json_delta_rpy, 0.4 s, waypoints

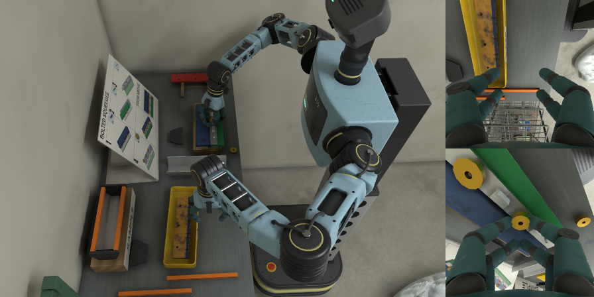R 417 -234 69, 16 19 -97, -77 64 -1, 19, tips 19 -16 130, 19 19 131, -19 7 127, -19 -7 127. L 423 217 175, 0 0 -100, -100 -1 0, 54, tips 19 35 131, 19 -35 131, -19 -35 130, -19 34 131. Base. Camera 412 704 1125, -3 -61 -80, -100 4 1

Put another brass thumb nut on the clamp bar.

{"right": {"position": {"x": 4.2, "y": -3.3, "z": -0.5}, "rotation": {"roll": 0.3, "pitch": -0.2, "yaw": -15.0}, "grip": 0.04, "thumb": {"thumb_x": 0.1, "thumb_y": 7.9, "thumb_z": -2.7}, "index": {"index_x": 0.0, "index_y": -15.7, "index_z": -5.5}, "middle": {"middle_x": 0.0, "middle_y": -1.5, "middle_z": -1.1}, "ring": {"ring_x": 0.0, "ring_y": 1.5, "ring_z": -1.1}}, "left": {"position": {"x": 0.4, "y": -0.2, "z": -0.1}, "thumb": {"thumb_x": 0.0, "thumb_y": -0.4, "thumb_z": -0.5}, "index": {"index_x": 0.0, "index_y": 0.5, "index_z": 0.8}, "middle": {"middle_x": 0.0, "middle_y": 0.2, "middle_z": 0.0}, "ring": {"ring_x": 0.0, "ring_y": -0.4, "ring_z": -0.1}}, "base": {"forward": 0.0, "left": -0.1, "turn_left": 0.0}}
